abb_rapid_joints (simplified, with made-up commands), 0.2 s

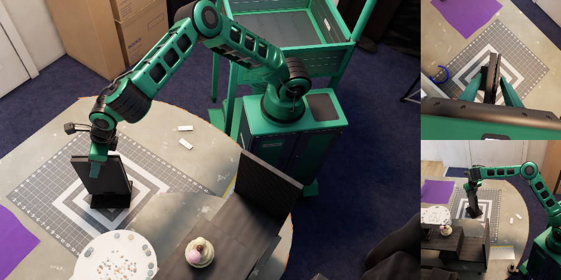R joints -89 -47 -120 74 69 31 168, 514 -758 98, -4 -33 -94, -99 12 0, 55. Camera 1112 -506 1044, -56 10 -82, 14 99 2
MoveAbsJ [-88.8,-46.8,-119.6,73.9,69.4,30.9,168.5], v10, fine, tool0;
g_MoveTo 54.9;

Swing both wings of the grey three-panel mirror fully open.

MoveAbsJ [-88.8,-46.6,-119.7,73.8,69.5,31.1,168.3], v10, fine, tool0;
